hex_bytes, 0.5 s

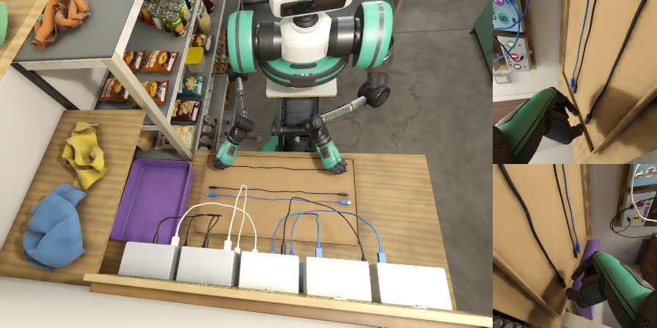R -262 993 469, -70 71 7, -10 0 -99, 8, tips 15 30 124, 15 63 126, 7 44 75, -10 41 66, -22 39 60. L 244 992 416, 70 71 -9, 12 0 99, 8, tips 15 -30 124, 16 -63 125, 7 -44 74, -10 -40 66, -21 -39 60. Base. Camera 1034, -13 90 41, 99 14 0

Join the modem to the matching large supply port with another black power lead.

85E7FF88A7EB8077D6EAA8008008008008008008008008008008008008008008008818008807E08007E0E9C800800800800800800800800800800800800800800800800800800
